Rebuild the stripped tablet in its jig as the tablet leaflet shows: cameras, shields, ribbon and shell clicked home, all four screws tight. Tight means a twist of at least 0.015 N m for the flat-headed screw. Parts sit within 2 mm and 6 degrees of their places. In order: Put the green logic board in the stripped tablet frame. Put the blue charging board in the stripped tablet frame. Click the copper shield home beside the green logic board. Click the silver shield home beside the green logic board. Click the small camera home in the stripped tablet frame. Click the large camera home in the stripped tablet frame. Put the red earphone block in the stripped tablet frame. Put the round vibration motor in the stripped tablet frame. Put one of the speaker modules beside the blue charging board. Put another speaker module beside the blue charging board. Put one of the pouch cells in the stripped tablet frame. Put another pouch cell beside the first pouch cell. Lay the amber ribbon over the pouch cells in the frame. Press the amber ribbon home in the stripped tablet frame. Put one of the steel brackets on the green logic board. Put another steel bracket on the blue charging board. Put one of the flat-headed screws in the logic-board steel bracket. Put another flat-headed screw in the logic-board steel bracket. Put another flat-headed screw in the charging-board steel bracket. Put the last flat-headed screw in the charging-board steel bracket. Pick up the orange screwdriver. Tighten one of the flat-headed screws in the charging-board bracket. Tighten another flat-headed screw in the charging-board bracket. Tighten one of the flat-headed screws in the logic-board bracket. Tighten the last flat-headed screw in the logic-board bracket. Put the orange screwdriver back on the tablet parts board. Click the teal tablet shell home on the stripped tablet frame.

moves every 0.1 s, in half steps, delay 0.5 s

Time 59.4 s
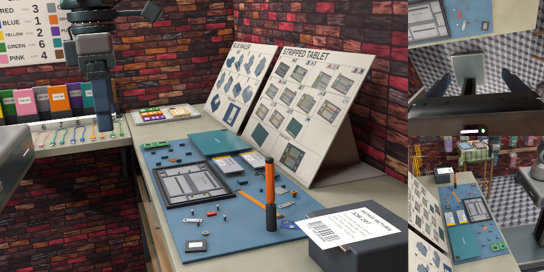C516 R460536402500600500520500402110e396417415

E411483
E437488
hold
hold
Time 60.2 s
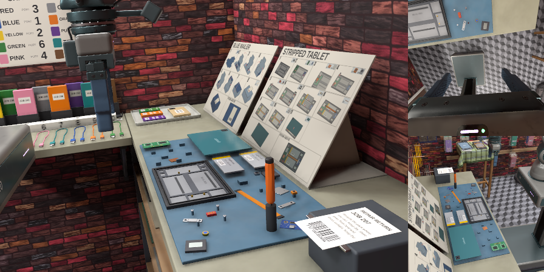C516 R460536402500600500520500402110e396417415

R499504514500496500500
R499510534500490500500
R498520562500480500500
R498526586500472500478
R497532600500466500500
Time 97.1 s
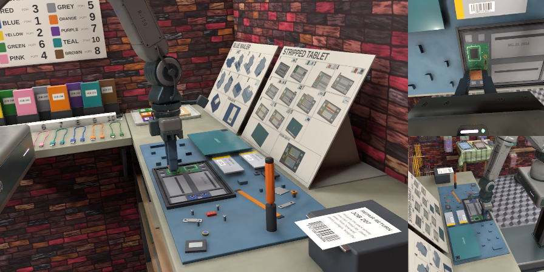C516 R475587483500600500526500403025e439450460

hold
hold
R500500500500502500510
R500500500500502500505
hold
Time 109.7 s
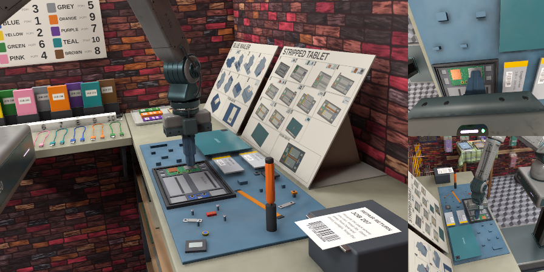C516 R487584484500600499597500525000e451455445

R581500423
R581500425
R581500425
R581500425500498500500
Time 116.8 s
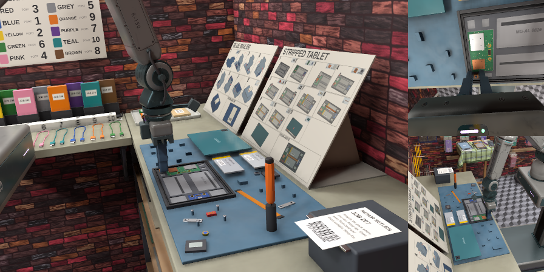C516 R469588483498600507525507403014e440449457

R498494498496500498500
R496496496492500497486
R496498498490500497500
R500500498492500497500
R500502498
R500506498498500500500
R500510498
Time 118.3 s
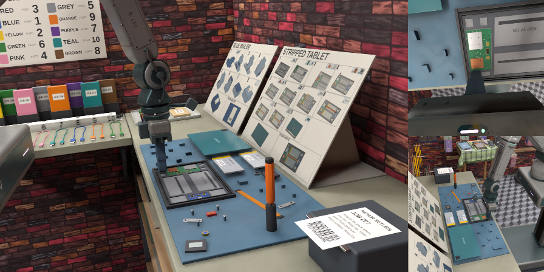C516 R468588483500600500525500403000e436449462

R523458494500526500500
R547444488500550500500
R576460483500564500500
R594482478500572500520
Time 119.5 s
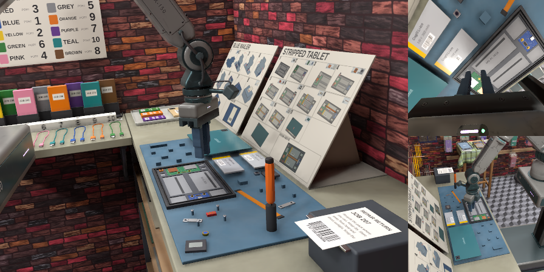C516 R499579475500600500443500418020e442454461

R535526491500538498500
R512522497500524498500
R500512500
R500504500
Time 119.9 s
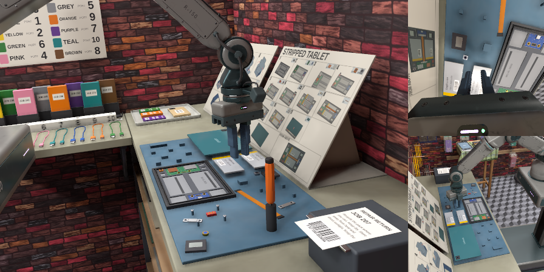C516 R517579471500600500412500453020e448463463

hold
hold
R500506496500506500500
R501514494500512500500
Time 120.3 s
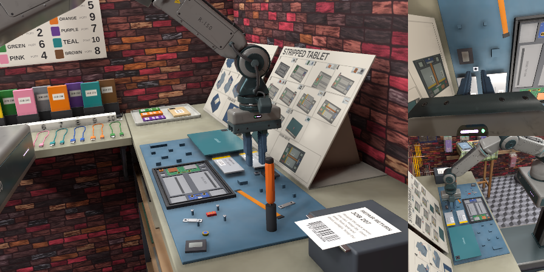C516 R524585470500600500403500476020e453472464

R501520494500512500500
R500520496500508500500
R500516498
R500510500500502500500
hold
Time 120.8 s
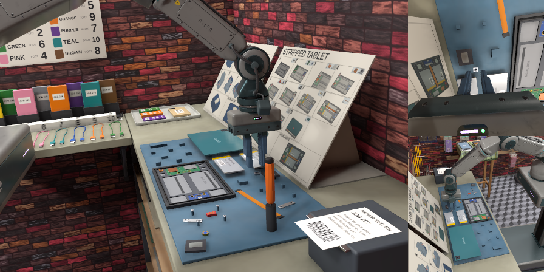C516 R524586469500600500402500480020e453473464

R500502500
hold
R500500500500500500497
R500500500500500500496
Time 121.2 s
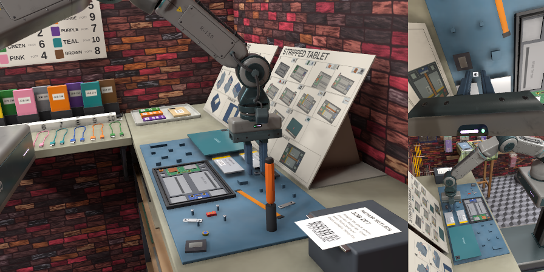C516 R524589469500600500401500484020e454475464

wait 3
R500500500500500500497
hold
R500500500500500500497
hold
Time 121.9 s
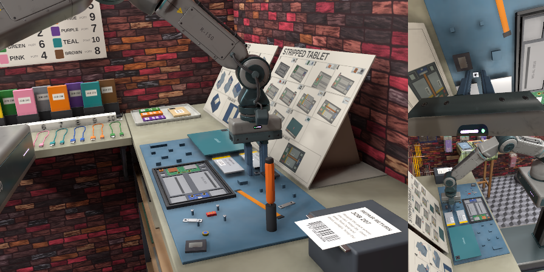C516 R524590469500600500401500484016e454476464

hold
hold
hold
R500486500
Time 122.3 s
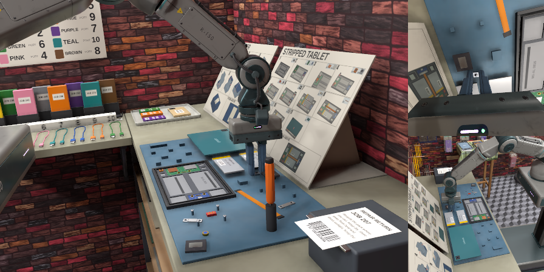C516 R524590469500600500401500484011e454476464

R496470502500496500500
R483462511500472498500
R466466521500446500500
R453476530500430500500
R445488535500424500500
R442496537500422500500
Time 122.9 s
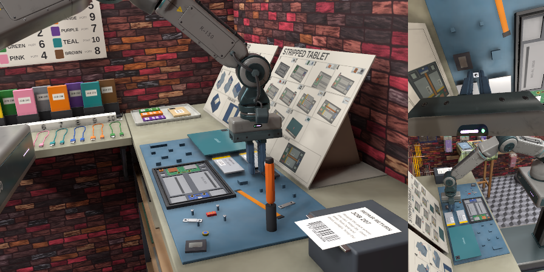C516 R524588469500600500401500483011e454475464

R442498537500422502500
R442500537500422502500
R442500537500420500500
R443502535500422500500
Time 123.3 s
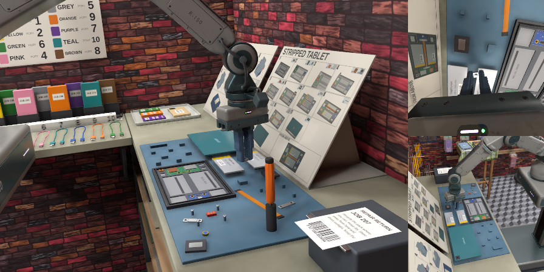C516 R515582474501600500420501440011e448464463

R445504533500424502500
R453508530500434502500
R464514523500444500500
R481516512500462500500
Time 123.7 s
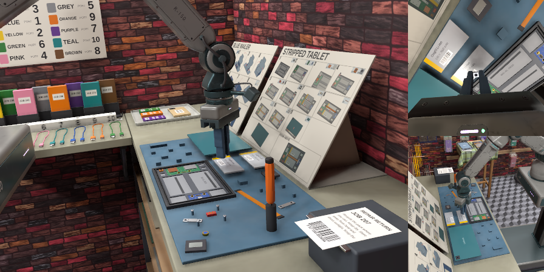C516 R503582482500600500466500406011e444458463

R492516503500476500500
R500510500
hold
hold
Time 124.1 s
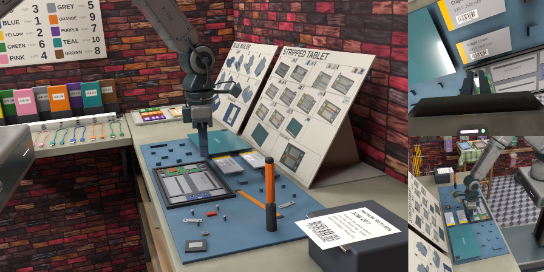C516 R493583489500600500514500401011e443456463

hold
R500506500500500500497
R500512500
R500512500
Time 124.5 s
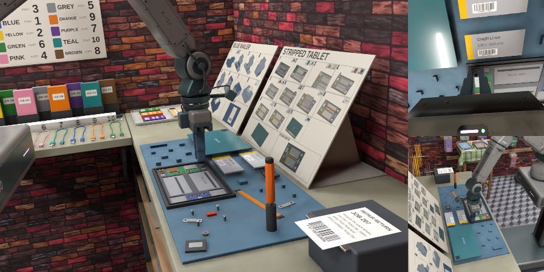C516 R492586489500600500525500403011e444457462

R500506500
R500504500
hold
R500502500
R498500498500498500505
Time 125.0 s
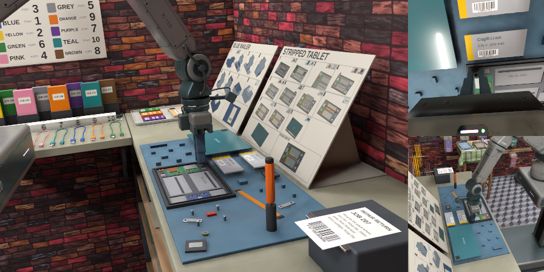C516 R492587489500600500525500403011e444458463

hold
R500500500
hold
hold
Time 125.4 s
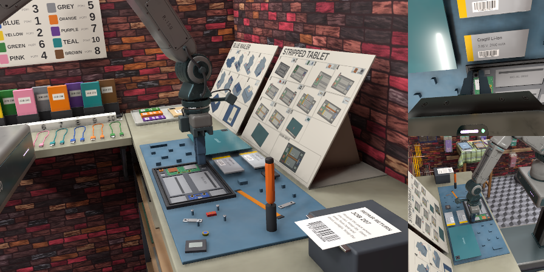C516 R492588489500600500525500403011e445459463

hold
R500498500
R500496498
R498496496
R499496494500500500484
R498500496
R500506498
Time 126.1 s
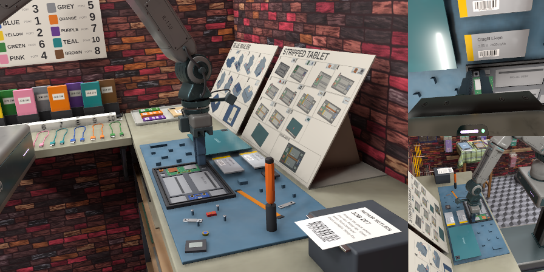C516 R492588489500600500526500403016e445459463

R500510500
R500510500
R500512500
R500514500
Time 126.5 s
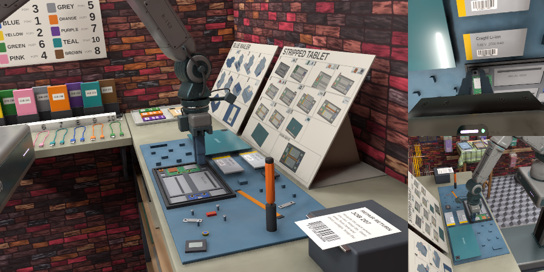C516 R492587488500600500526500403000e444458462

hold
R500514500
hold
hold
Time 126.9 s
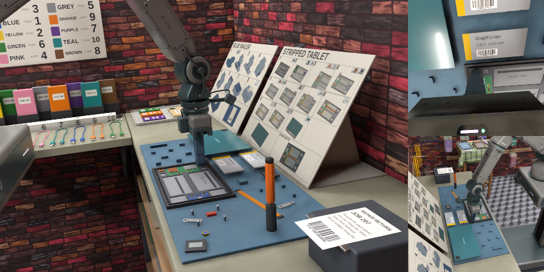C516 R492588488500600500526500403000e445458463

R500498500
R500482496500504500500
R502456478500522500500
R502440456500542500500
R505456428500556500500
R508480408500564500526
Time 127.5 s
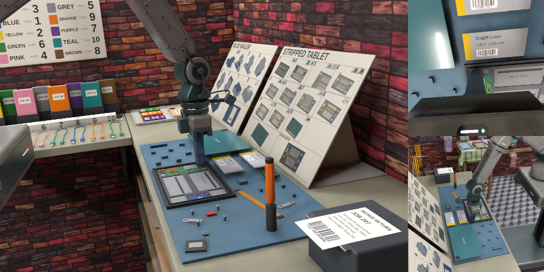C516 R491588488500600500526500403000e445459463

R509494396500566500500
R507498396500564500500
R507500396500564500500
R509500396500566500500
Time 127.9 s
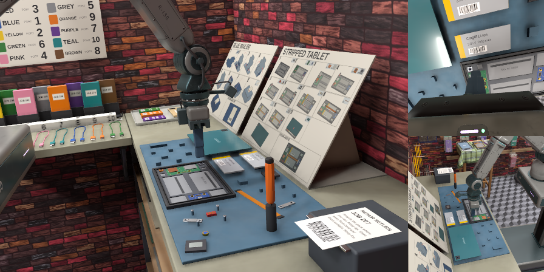C516 R492579482500600500505500400000e441451458

R510500394500566500500
R507500396500564500500
R507502398500564500500
R507504402500564500500
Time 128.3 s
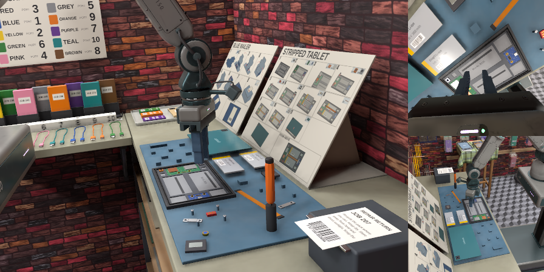C516 R493578463500600500464500407026e441448452

R506516416500556502500
R504526438500546500500
R503530468500532500500
R501524490498518500500
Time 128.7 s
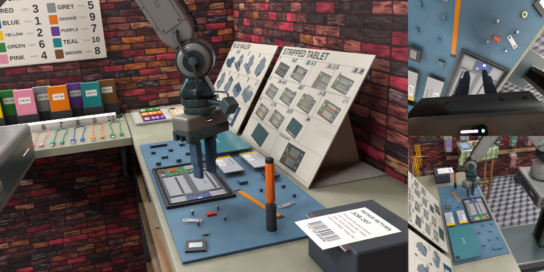C516 R495578441501600500425501434026e444446444

R500512500498508500500
R500504502
hold
hold
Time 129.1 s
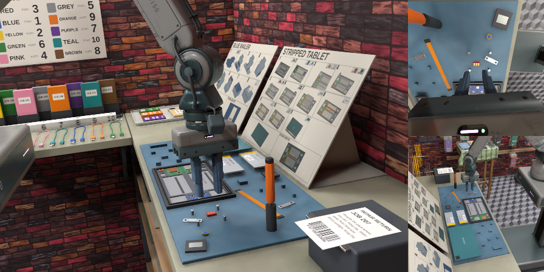C516 R497581424500600500405500470026e448449438

R500512500500498500497
R500524498502496500500
R502524498
R502516500500498500500
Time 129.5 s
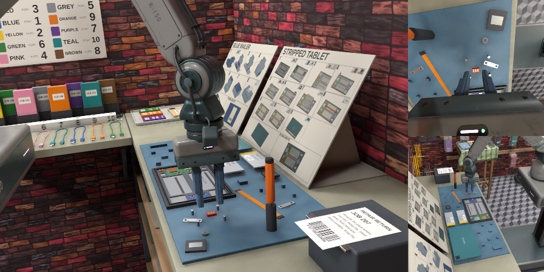C516 R497584422500600499402500478026e450451439

R500510500
hold
hold
R500500500500500500497
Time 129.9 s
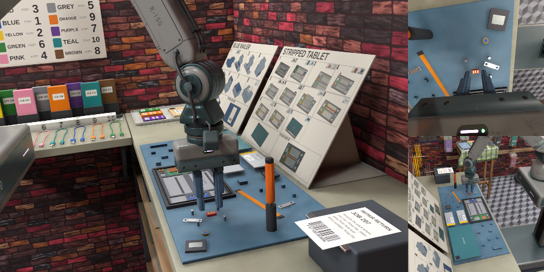C516 R497588422500600500403500477023e452454437

hold
hold
R500500500500500500496
hold
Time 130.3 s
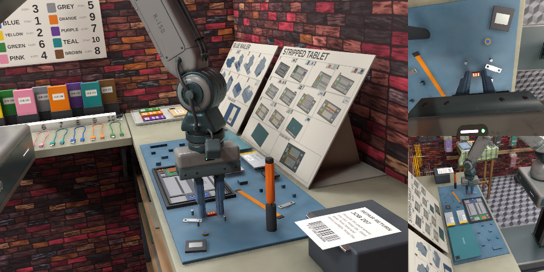C516 R497589422500600500403500476023e453455437

R500500500500500500497
hold
hold
hold
hold
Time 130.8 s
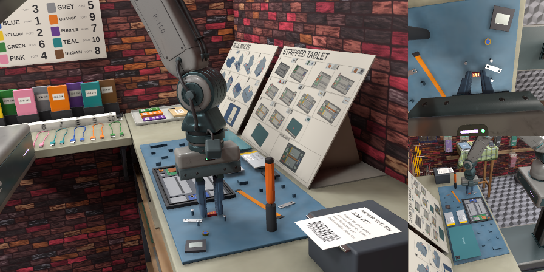C516 R497589422500600500403500476019e453455438

R500484500
R498468504500496500500
R486454527500474498500
R471452554500448498500
R459466579500432500500
R452486590500426500500
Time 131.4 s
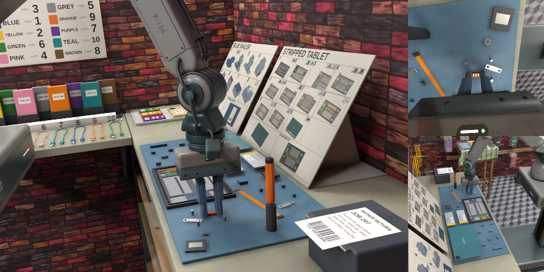C516 R497589422500600500403500476017e452454438

R451498598502424500500
R449500600502426500500
R449500598502426500500
R449500598502426500500
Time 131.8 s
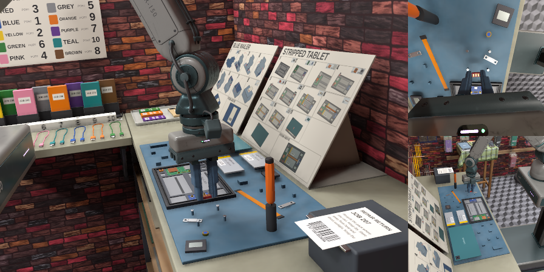C516 R493580430501600500412501453017e444445440

R451502598502426500500
R451504594502428500500
R459514579502436500500
R469524559502448500500
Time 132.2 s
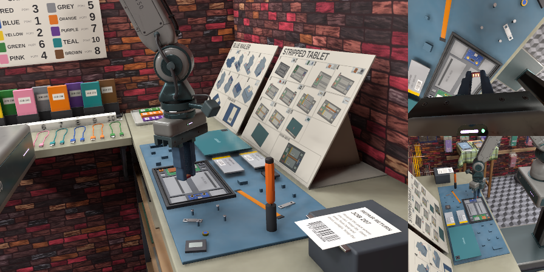C516 R482579450501600501450502414017e439442446

R483526533502464500500
R493522513502478500500
R500514500502490500500
hold
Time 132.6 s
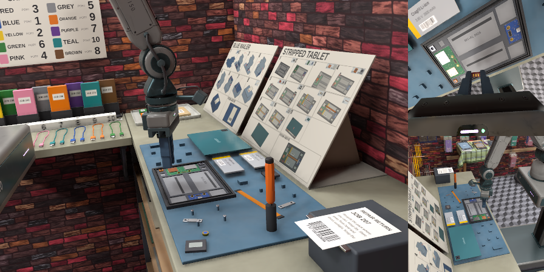C516 R472580471500600503501503400017e435442453

hold
hold
R500506500500500500497
R500514500498500500497
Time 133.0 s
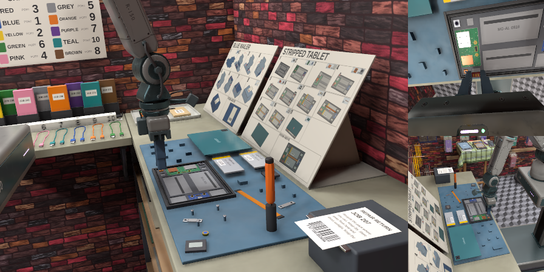C516 R469585477499600503524503403017e437445455

R500514500498500500497
R500510500500500500497
hold
R502502500
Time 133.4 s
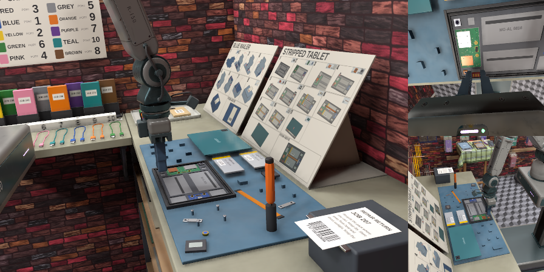C516 R469586477499600504525504403017e438446455

R500502500
R500502500500500500505
hold
hold
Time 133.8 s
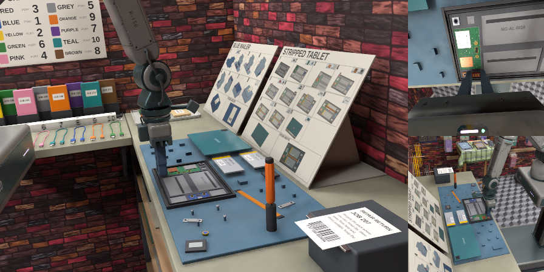C516 R469588477499600503525503403017e439448456

hold
hold
hold
R500484500500502500500
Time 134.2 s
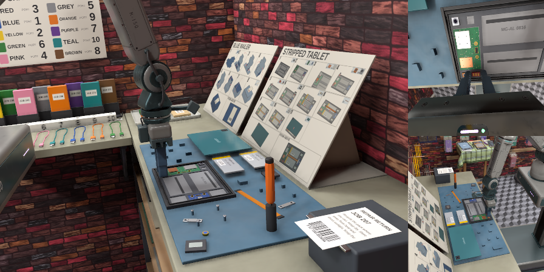C516 R469589477499600503525504403022e440448456

R503466494500508500500
R511452471500526500500
R520450440498546500497
R530466412498558500500
R533486399498560500500
R538500393498562500500
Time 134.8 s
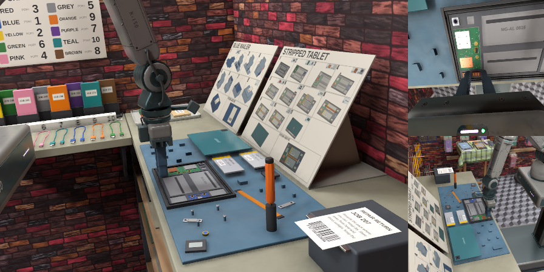C516 R469586477499600503524504403022e438446455

R538502391498562500500
R538500391498562502500
R538500391500562502500
R538500391500562500500
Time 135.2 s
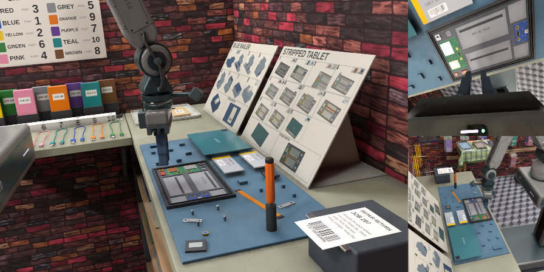C516 R473578466500600503496503400019e435440449

R538500391498562500500
R538500393498562502500
R535504397498560502500
R530516412498552500500
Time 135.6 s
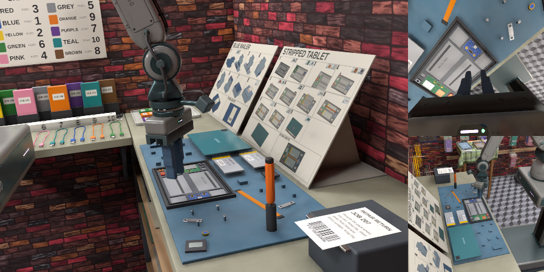C516 R482578440501600501447501415019e440441437

R522526434500542500500
R513528465500530500500
R505524488500518500500
R500514500498508500500
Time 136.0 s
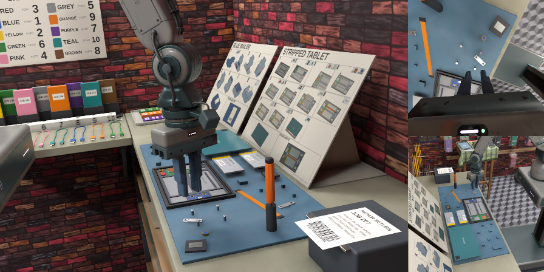C516 R489578420500600501418501442019e444443431

hold
R500500500
hold
R500502500
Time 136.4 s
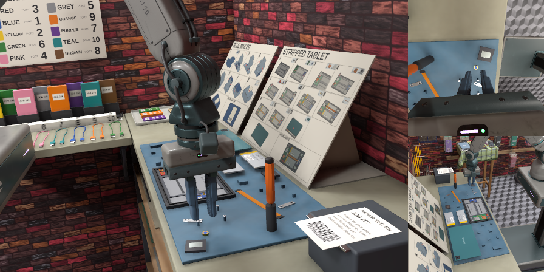C516 R494582405500600500404500471019e450449426

R500512502
R498524502
R498524500
R500518500
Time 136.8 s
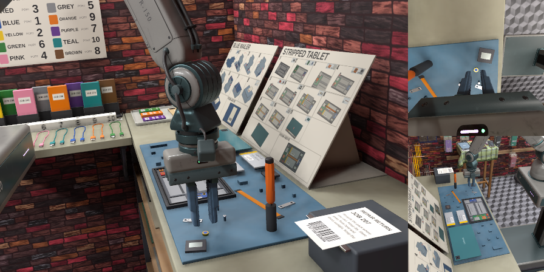C516 R494584405500600499403500474019e451450426

R500508500
R500504500
R500502500
R500502500502500500497
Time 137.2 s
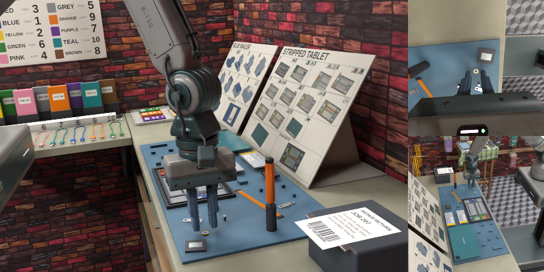C516 R493588405500600499403500474019e453453426

R500500500
hold
R500500500500500500497
R500500500
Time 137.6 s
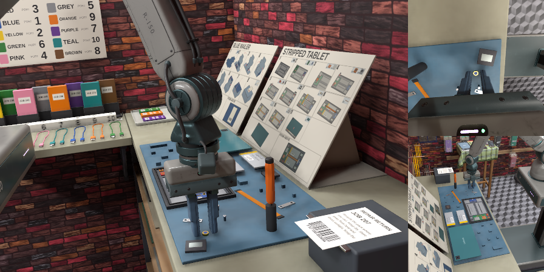C516 R494590405500600499403500474019e454453426

hold
R500500500500500500497
hold
R500500500500500500497
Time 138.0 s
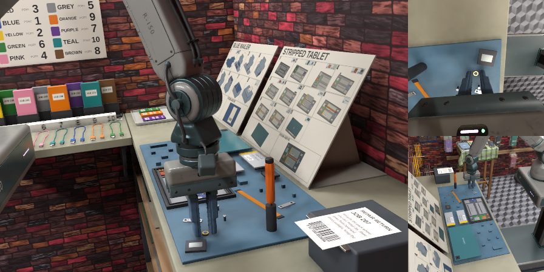C516 R494590405500600500403500474013e454453425

hold
hold
R500484500
R500468504500498500500
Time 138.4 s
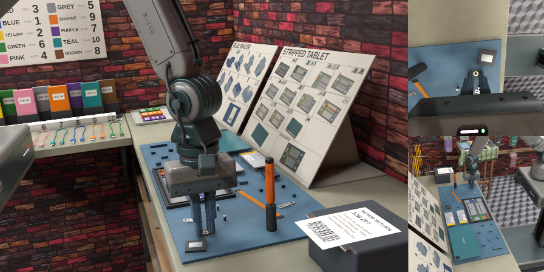C516 R494590405500600500403500474010e454453425

R498450522500482500500
R498444546500464500500
R499458574500452500500
R500482594500446500500
R501496604500444500500
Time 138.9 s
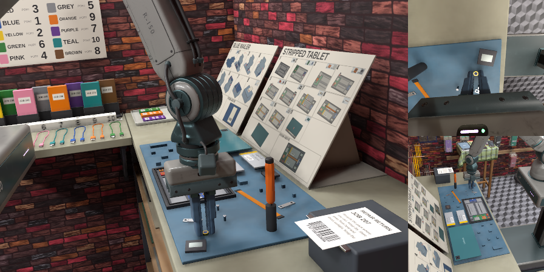C516 R494588405500600500403500474010e453451426

R501498604500444500500
R499500604500444500500
R499502604500446500500
R499500604500446500500
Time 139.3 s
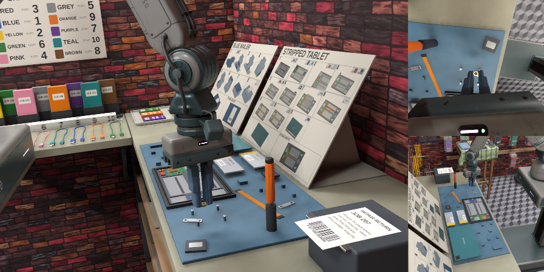C516 R493578417500600500414500449010e446445432

R499498604500446500500
R499500604500446500500
R499502604500444500500
R499502604502444500500
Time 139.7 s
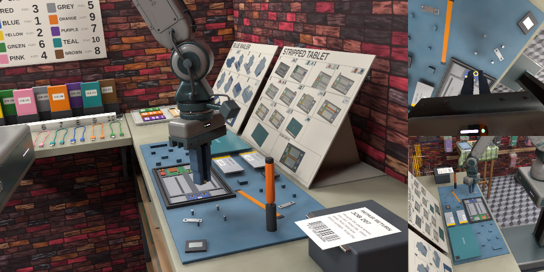C516 R493578439500600500442500419010e444445442

R499506598502448500500
R501520580500454500500
R499532556500462500500
R499532528500472500500
